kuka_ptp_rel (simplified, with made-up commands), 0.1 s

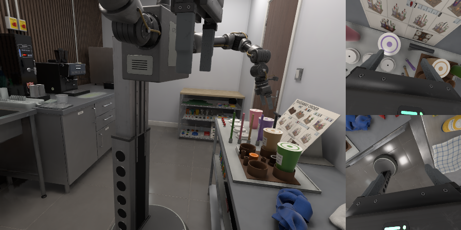R joints -9 125 11 117 -73 30 127, 371 -512 461, 0 0 -100, 0 -100 0, 110. L joints 104 50 -124 109 -59 -20 -17, 553 396 247, 36 12 -93, 30 -95 0, 100. Torso joints 901. Base. Camera 462 -822 463, -37 89 -27, 92 39 5

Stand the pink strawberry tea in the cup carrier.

R: PTP_REL {A1 -0.10, A2 -0.10, A3 -0.02, A4 0.08, A5 0.08, A6 -0.17, A7 0.08}
L: PTP_REL {A1 -0.59, A2 4.09, A3 0.69, A4 -1.33, A5 1.81, A6 1.37, A7 -8.72}
SET_torso({t1 1.2})
